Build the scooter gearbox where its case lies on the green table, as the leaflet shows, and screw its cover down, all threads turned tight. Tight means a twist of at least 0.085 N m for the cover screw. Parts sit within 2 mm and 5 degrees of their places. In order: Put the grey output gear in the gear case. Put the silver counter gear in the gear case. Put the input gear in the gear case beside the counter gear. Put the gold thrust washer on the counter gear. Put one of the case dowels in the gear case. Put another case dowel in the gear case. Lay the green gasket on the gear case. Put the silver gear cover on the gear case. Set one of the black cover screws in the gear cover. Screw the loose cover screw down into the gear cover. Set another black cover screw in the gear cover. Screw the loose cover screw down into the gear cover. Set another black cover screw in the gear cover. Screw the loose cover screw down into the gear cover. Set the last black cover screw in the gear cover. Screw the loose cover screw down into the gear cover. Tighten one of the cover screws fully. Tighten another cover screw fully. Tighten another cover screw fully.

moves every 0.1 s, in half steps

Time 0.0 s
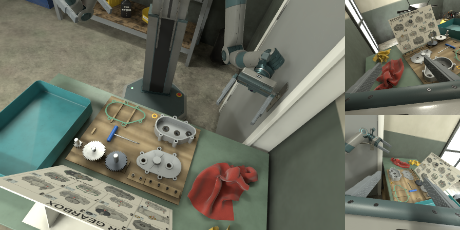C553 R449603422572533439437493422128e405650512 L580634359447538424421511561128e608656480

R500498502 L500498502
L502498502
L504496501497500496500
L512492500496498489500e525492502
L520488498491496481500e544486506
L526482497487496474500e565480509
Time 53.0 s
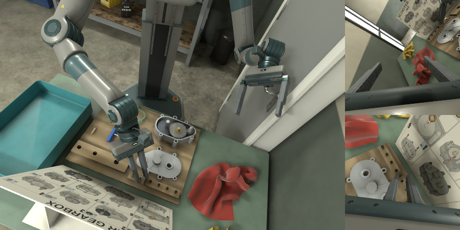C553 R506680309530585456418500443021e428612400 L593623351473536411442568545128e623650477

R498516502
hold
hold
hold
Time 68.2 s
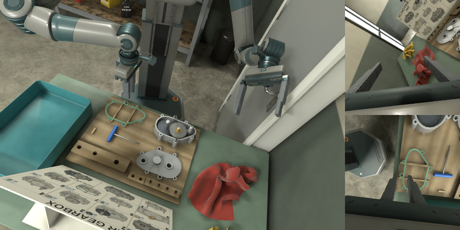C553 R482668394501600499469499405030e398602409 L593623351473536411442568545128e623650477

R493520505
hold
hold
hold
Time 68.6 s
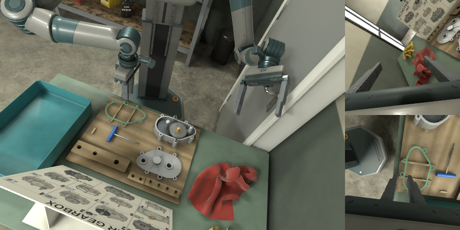C553 R481671395500600500470500405030e398603409 L593623350473536411442568545128e623650477

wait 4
R500500502
hold
hold
R500512502e502500498
R500526502
R498546502
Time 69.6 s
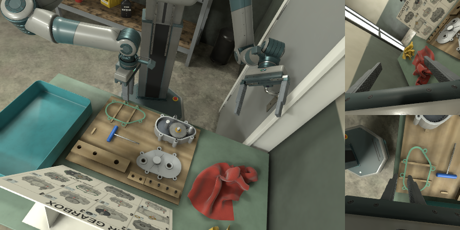C553 R482673395500600500470500405030e398604409 L593623351473536411442568545128e623650477

R498558502
R496558501
R498550500
R498536502
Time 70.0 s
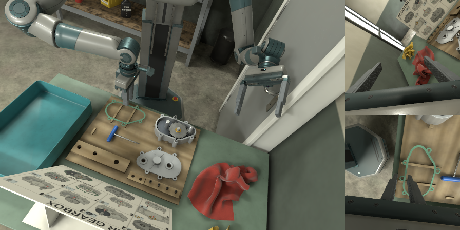C553 R481682395500600500470500405030e399607411 L593623350473536411442568545128e623650477

R500524502
hold
hold
hold
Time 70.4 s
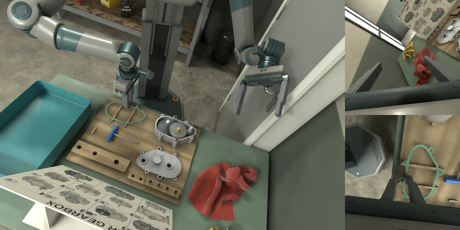C553 R481685395500600500470500405030e399609412 L593623350473536411442568545128e623650477

hold
R498498502500500500490
hold
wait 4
R500490500
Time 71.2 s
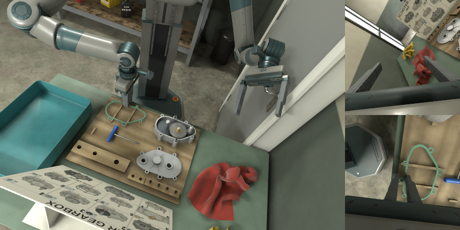C553 R481685395500600500470500405020e399609412 L593623350473536411442568545128e623650477

R500480500
R500460502
R500440502
R502418502
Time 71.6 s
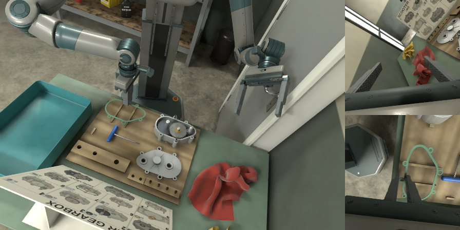C553 R481680395500600500470500405020e398607411 L593623350473536411442568545128e623650477

R510404498
R531410492
R556428482
R587456474
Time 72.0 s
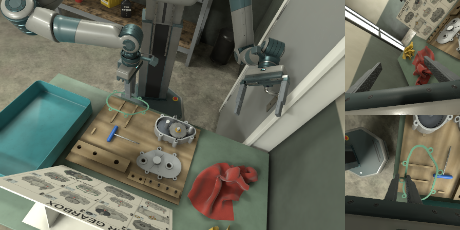C553 R484668394500600499470499405020e401602406 L593623351474536411442568545128e623650477

R610476466
R625490461
R631496460
R631498458
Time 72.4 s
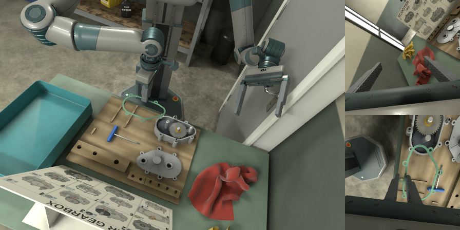C553 R503664387500600500469500405020e420602397 L593623350474536411442568545128e623650477

R629498460
R629498458
R627500461
R612510466
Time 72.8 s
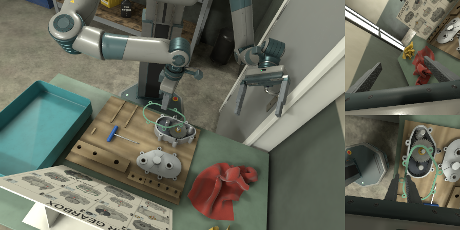C553 R524664381499600501470500405020e441602392 L593623350474536411442568545128e623650477

R588522472
R556536482
R527544491
R510538498
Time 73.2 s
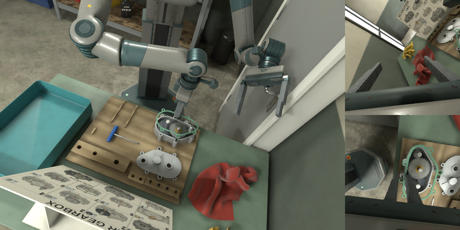C553 R536668377499600500470500405020e453603392 L593623350474536411442568545128e623650477

R500528500
hold
R498506502
hold
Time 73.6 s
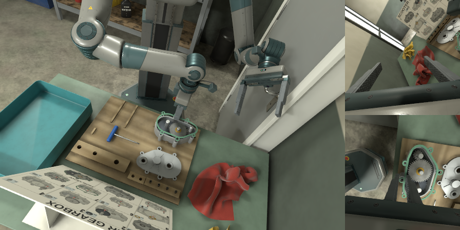C553 R536672377500600500470500405020e453605392 L593623350473536411442568545128e623650477

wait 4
R496498501
hold
hold
hold
R496500503498500498500
R496504501
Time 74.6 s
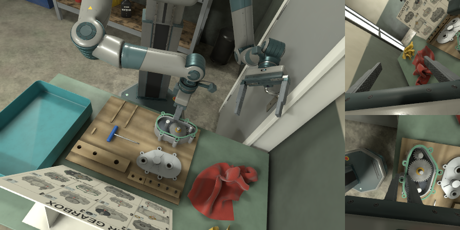C553 R536673376500600500470500405020e453605392 L593623350473536411442568545128e623650477

R496508503
R498510500
R498512502
R498512500
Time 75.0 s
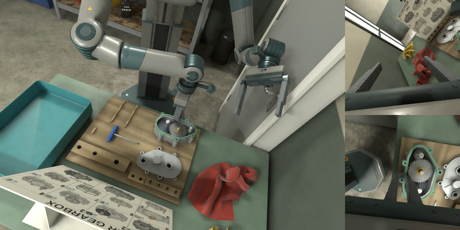C553 R536674376500600499470499405020e452606393 L593623350473536411442568545128e623650477

R498512502
R498510500
R498506502
hold
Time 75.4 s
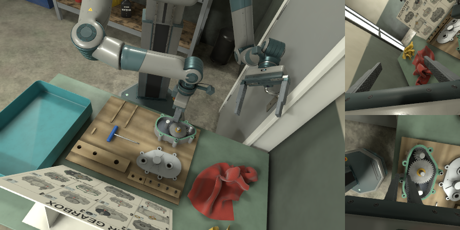C553 R536676376500600499470499405020e452607393 L593623350473536411442568545128e623650477

hold
R498500502500500500524
hold
hold
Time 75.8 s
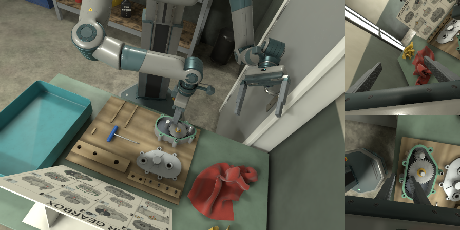C553 R536677376500600499470499405044e452607393 L593623350473536411442568545128e623650477

hold
R498494502
R498478502
R498460498500502498500
R494442489495512497500
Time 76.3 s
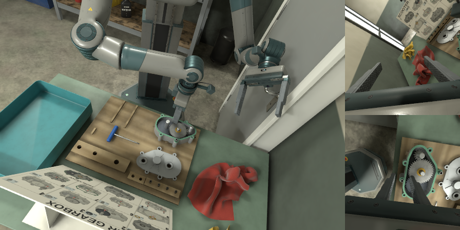C553 R536674377500600499469499405044e452606393 L593623350473536411442568545128e623650477

R489436474491526496500
R479448443482554491500
R470466412474582489500
R461482387467602484500
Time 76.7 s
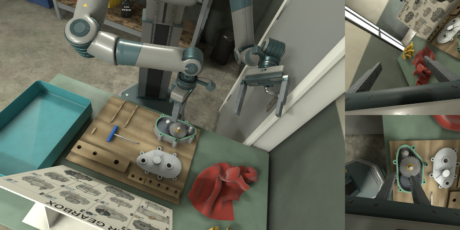C553 R534666369503600491448494415044e448603392 L593623351473536411442568545128e623650477

R455490376464614482500
R452494372460618481500
R451494373460620481500
R447494373458620481500e518518509
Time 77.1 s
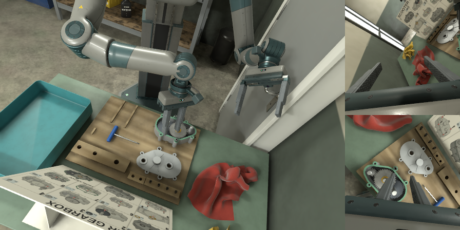C553 R527665349500595470407489464044e446606394 L593623350473536411442568545128e623650477

R447496377460616481500e528500499
R452508395465602484500e533482490
R462522415471580487500e534474484
R474538446480554491500e528478487
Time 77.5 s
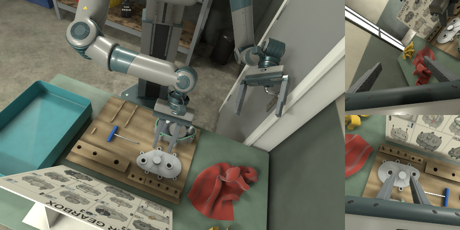C553 R520666331486589456403496523044e450605393 L593623350474536411442568545128e623650477

R484546470487530496500e523490494
R492540487
R495530497
R496516501
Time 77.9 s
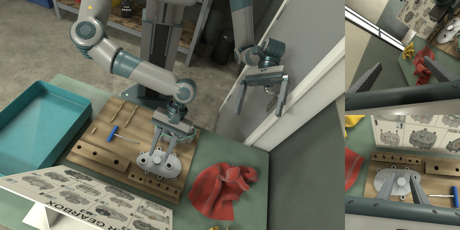C553 R518673327482587454407499536044e453604392 L593623350473536411442568545128e623650477

hold
hold
hold
hold
R498514502
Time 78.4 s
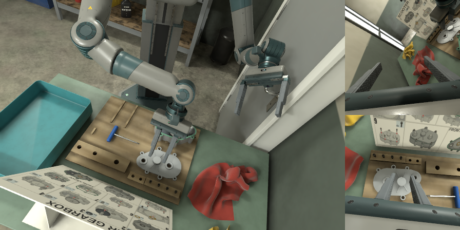C553 R518674327482587454407500536044e453605392 L593623350473536411442568545128e623650477

R498528502
R498542502
R498544500
R498536502
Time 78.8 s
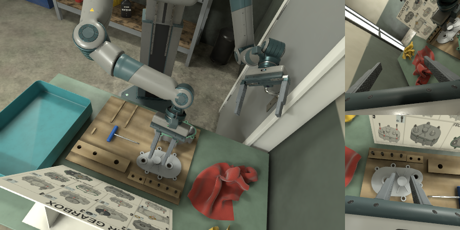C553 R518679327482587454407499536044e454607394 L593623350473536411442568545128e623650477

R498526502
hold
hold
hold
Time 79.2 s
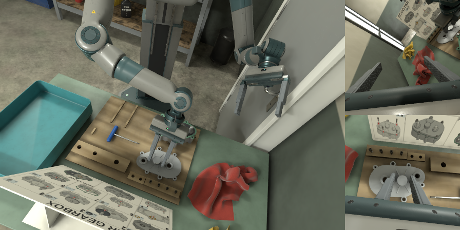C553 R518683327482587454407499536044e454609395 L593623350473536411442568545128e623650477

R498498502
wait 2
R498498502500500498460
R498498502500500498460
R498498502500500498469
hold
R498488500
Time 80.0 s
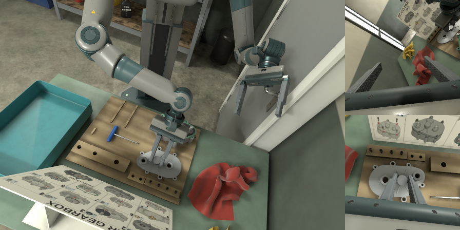C553 R518683327482587454407500536032e454609395 L593623350473536411442568545128e623650477

R498472500
R498446500
R498418502
R501396504498498500500
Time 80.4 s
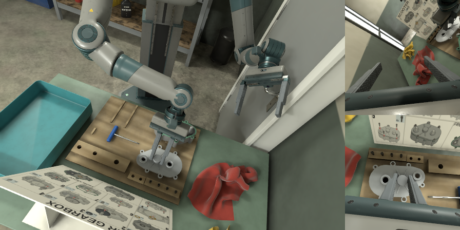C553 R518677327482587454407500536032e453606393 L593623350473536411442568545128e623650477

R501382504498496500500
R503394506500486500500
R506428509500474500500
R510462512500462500500
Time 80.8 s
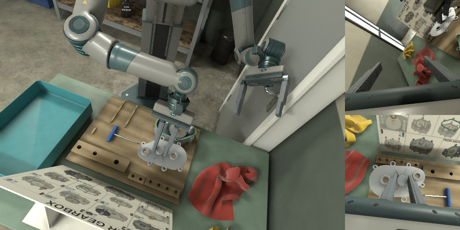C553 R518661328485587453405500530032e449599390 L593623350473536411442568545128e623650477

R513484516500454500500
R515492518500450500500
R515494518500450500500
R516496520500450500500
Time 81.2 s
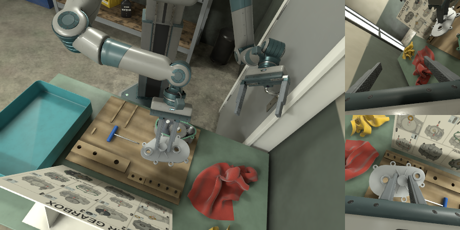C553 R521660330498587450400500504032e442598390 L593623350473536411442568545128e623650477

R516496520500450498500
R516496521500450498500
R514496520500450498500
R516496521500448500500
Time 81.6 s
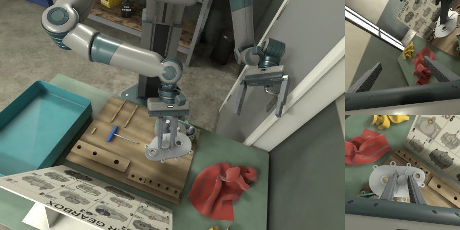C553 R523660332510587451402500480032e435596391 L593623350473536411442568545128e623650477

R514494520500450500500
R516494521500448500500e467480500
R514494522500450498500e467480500
R514496524500450498500e471480499
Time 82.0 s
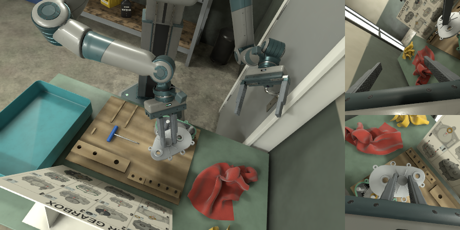C553 R526660335524587457413500450032e429594391 L593623350473536411442568545128e623650477

R514496524500450498500
R514494524500450500500
R514494524500450500500
R513496524500450500500
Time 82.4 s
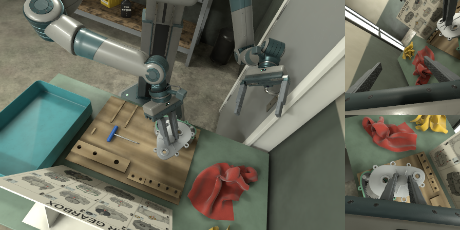C553 R529660339535587465430500428032e425591391 L593623350473536411442568545128e623650477

R511496525500450498500
R511496525500450498500
R513494524500450498500
R513494526500450500500
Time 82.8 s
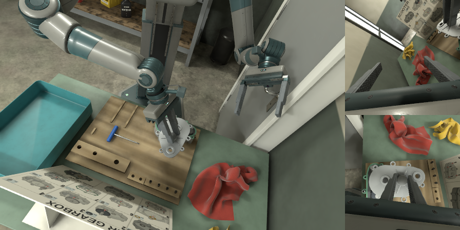C553 R531660343544587477453500412032e423589391 L593623350473536411442568545128e623650477

R513494524500450500500
R511496526500448500500
R511496526500448498500
R509496527500448498500
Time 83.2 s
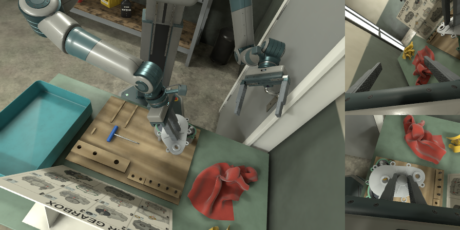C553 R533660346548587490479500402032e425588390 L593623350473536411442568545128e623650477

R509496527500450498500
R509496527500450500500
R509494527500450500500
R509494525500450500500
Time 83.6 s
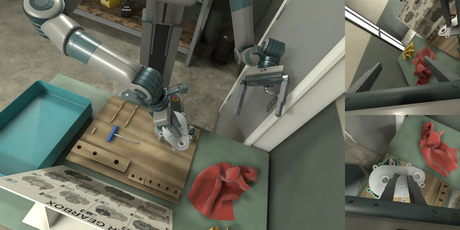C553 R535660350550587504507501400032e428588389 L593623350474536411442568545128e623650477

R509496525500450498500
R507496525500450498500
R507496527500450498500
R505494528500450500500
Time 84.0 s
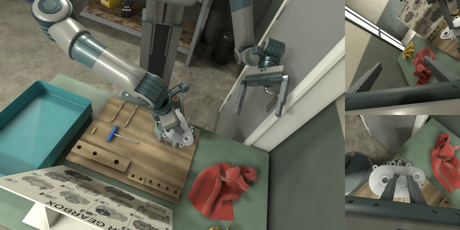C553 R536660354547587517534500406032e433589388 L593623350474536411442568545128e623650477

R505496526500450500500
R505496526500450500500
R504496524500450500500
R504496524500450500500
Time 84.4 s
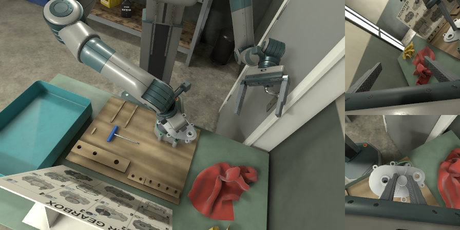C553 R537660357540587530559500419032e441589387 L593623350474536411442568545128e623650477

R504494524500450500500
R502496524500450500500
R502496524500448500500
R502496524500450500500
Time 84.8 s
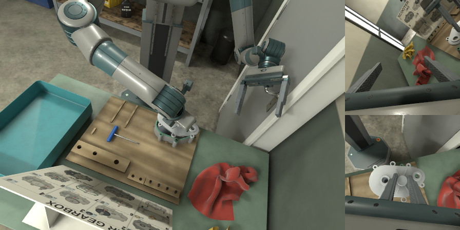C553 R538660360532586539577500436032e451588386 L593623350474536411442568545128e623650477

R502494520500454500500
R499500518498462500500
R498512513498474500500
R497520509500484500500
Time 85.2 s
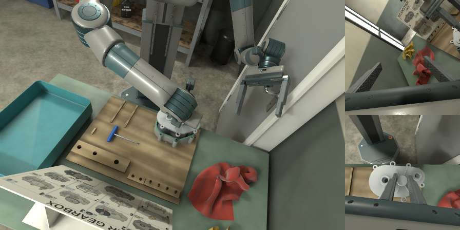C553 R539661364521587545591500458032e458588386 L593623350474536411442568545128e623650477

R499520504
R498512502
R498506502
hold
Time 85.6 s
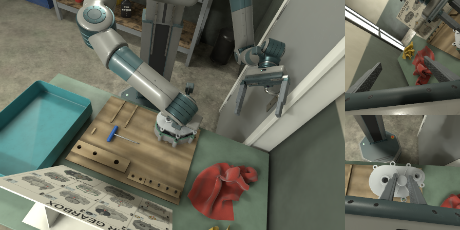C553 R539664364519586546592500461032e461589386 L593623350473536411442568545128e623650477

hold
hold
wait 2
R498498502502498500500
R498502502
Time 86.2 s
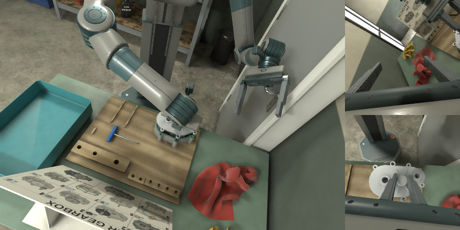C553 R539664364519586547592500461032e461589386 L593623350473536411442568545128e623650477

R498506502
R498508502
R496510503
R496510503
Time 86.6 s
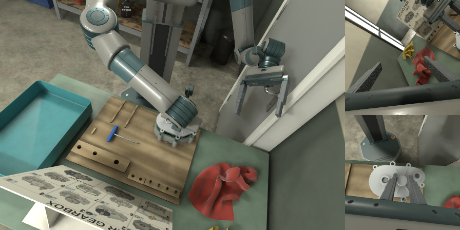C553 R539666364519586547592501462032e463590387 L593623350473536411442568545128e623650477

R498510502
R498510502
R498508502
R498508502
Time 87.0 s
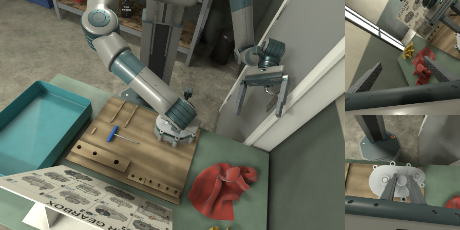C553 R539668364519586547592501462032e463591387 L593623350473536411442568545128e623650477

R498508502
R498510502
R498510502
R498510502
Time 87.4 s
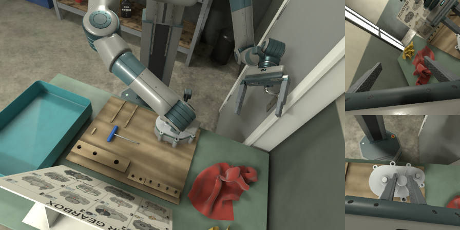C553 R539670364519586547592501462032e464592388 L593623350473536411442568545128e623650477

R498510502
hold
R498502502
R498500502
hold
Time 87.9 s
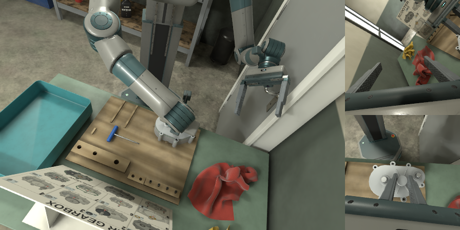C553 R539672364519586547592501462032e464593388 L593623351473536411442568545128e623650477

hold
R498496502
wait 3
R498498502500500500510
R498498502500500500508
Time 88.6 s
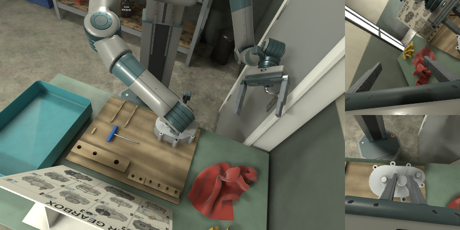C553 R539672364519586547592500462032e464593388 L593623350473536411442568545128e623650477

hold
hold
R496496503
R496484503
R496468501500502500500
